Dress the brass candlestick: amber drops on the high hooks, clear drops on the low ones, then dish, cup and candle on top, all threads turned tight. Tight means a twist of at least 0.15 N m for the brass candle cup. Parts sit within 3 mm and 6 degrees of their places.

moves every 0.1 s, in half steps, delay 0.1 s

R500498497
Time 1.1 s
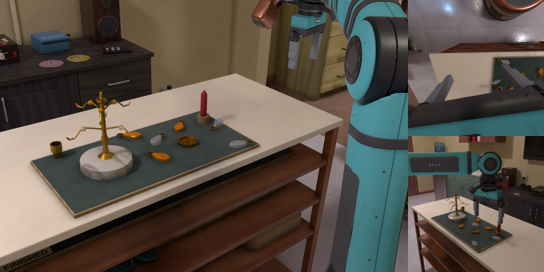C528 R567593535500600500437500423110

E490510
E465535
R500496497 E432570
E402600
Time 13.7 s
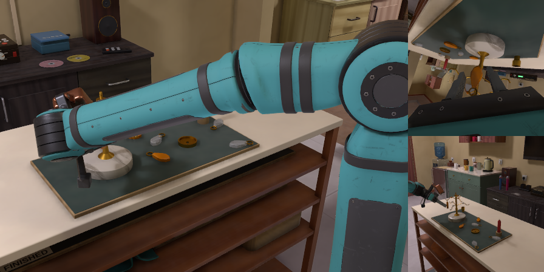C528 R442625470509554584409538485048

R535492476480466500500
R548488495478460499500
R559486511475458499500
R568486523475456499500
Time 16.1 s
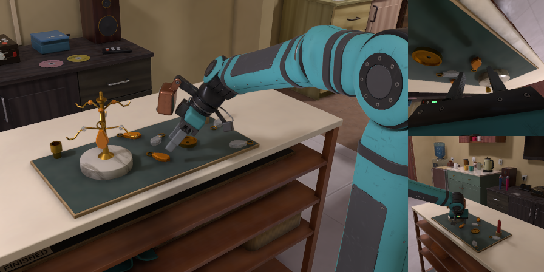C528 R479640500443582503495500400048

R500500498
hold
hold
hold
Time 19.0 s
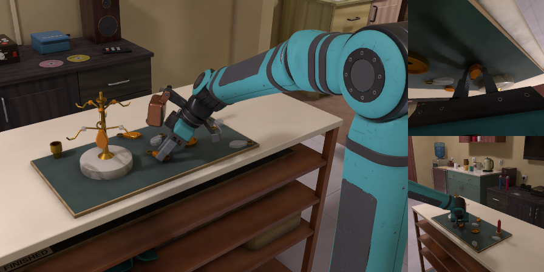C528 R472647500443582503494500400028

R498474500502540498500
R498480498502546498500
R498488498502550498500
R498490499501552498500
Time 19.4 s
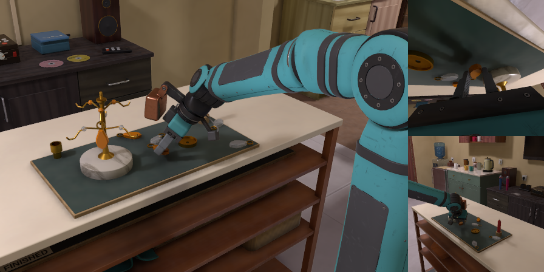C528 R472644500446583515474500403028

R502492499502552499500
R505494502500552500500
R508498503500552500500
R508500502498552501500
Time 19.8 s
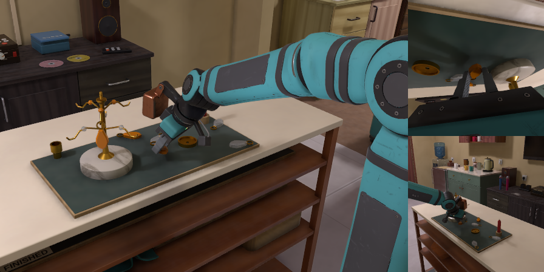C528 R472643500453583530448501415028

R501504497501552502500
R494506492502550503500
R488512489503546503500
R489518489503538503500
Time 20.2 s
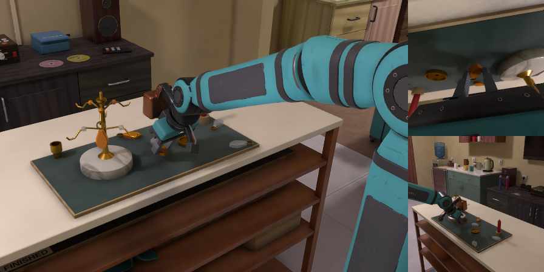C528 R472644500462583542426500433028

R492526494503528503500
R496528495
R500522497
R501512498500502500500
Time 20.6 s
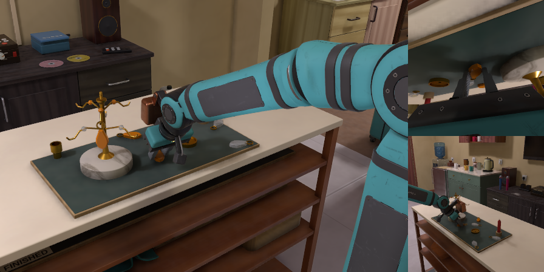C528 R470648499468582548417500445028

hold
hold
hold
R501498498500500500516
hold
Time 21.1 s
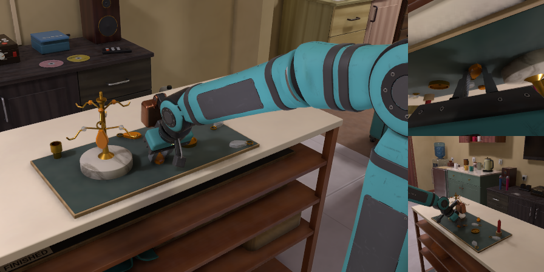C528 R470649499469582548416500445028

hold
hold
R502494497
R507484490
R511470483
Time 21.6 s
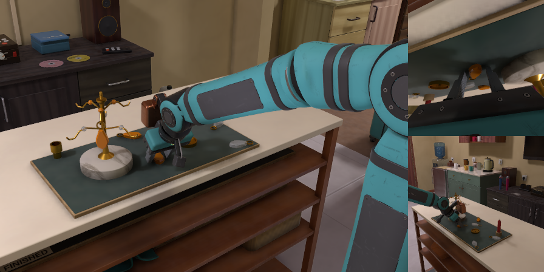C528 R470649499469582548416500445044

R513460477500490500500
R511458476500478500500
R508462481499466497500
R502468487500458497500
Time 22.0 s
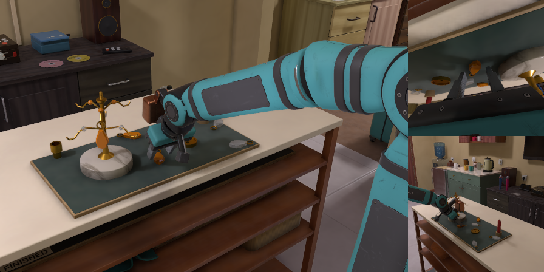C528 R472645496467582547419501442044

R498474496500452497500
R494480500500450497500
R493484507500448497500
R492488509502448499500
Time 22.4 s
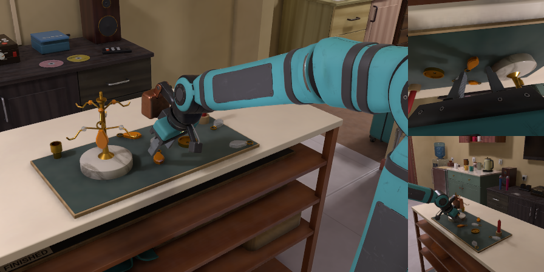C528 R472640495458583537435502424044

R491490512500448500500
R491492513501450502503
R493492513501450502500
R494494511502450504500
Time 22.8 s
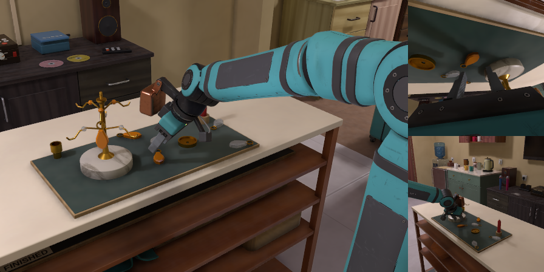C528 R471639497450583524459502409044

R498494511499450504500
R499494511499450504500
R498494511499450506500
R497496508499448506500
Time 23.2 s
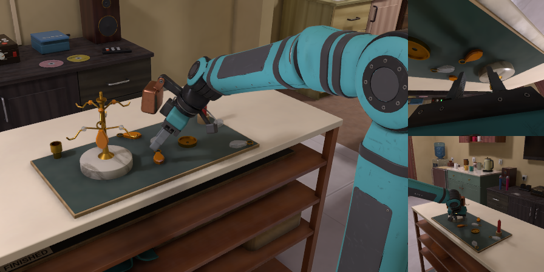C528 R470638499444582510486502401047

R499496508499448508500
R500498510498450508500
R501498510497450508500
R501498508497450508500
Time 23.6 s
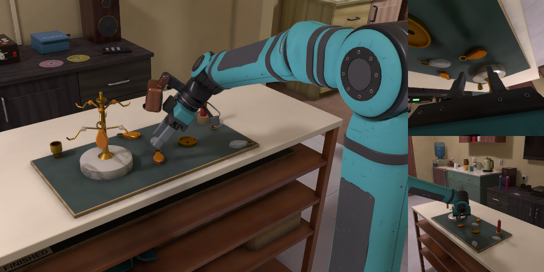C528 R469638501440580493514502401047

R502500509496450507500
R502500507496450507500
R503500510495450507500
R503500508495450507500
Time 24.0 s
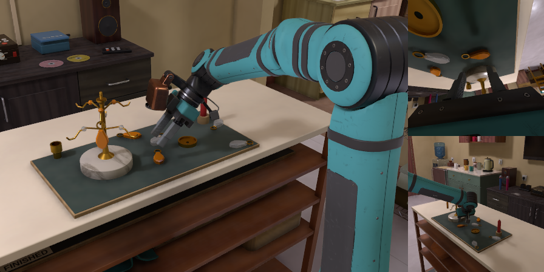C528 R470638503442577473543501410047

R504500509494450508500
R505500510493450507500
R506500509493450507500
R505500509492450506500
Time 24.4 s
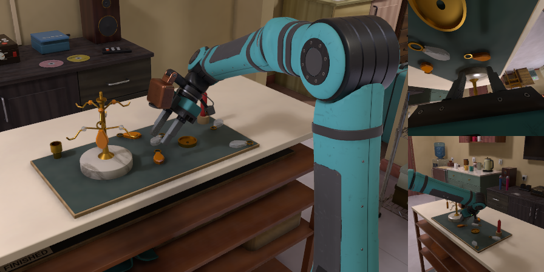C528 R470639504448574457564501423047

R506500508492450506500
R507500507491450505500
R508502504491450505500
R506504498491452504500
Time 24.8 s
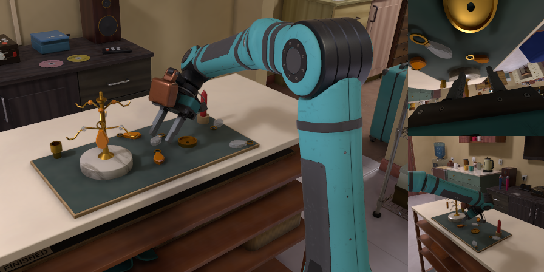C528 R471639506461570440584501446047

R505508493490454503500
R504510487490456503500
R504512483492462501500
R503510484494472500500
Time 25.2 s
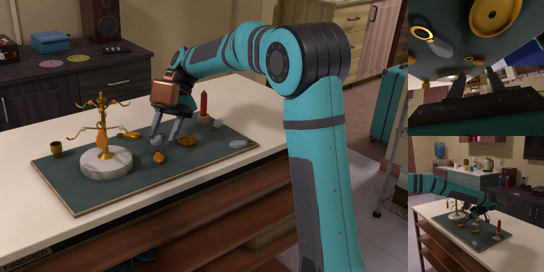C528 R472641506475566429594500467047

R502506487496482501500
R502502493498492500500
R501498496
hold
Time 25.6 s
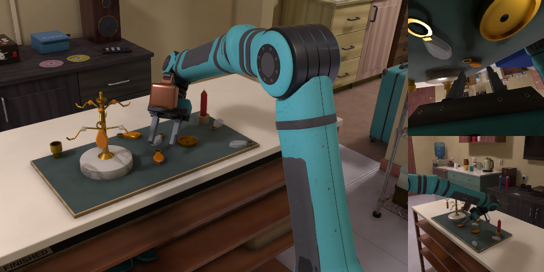C528 R472642504484564425598500479047

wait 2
R498506488
R497514478502498500500
R495524468
R495526464
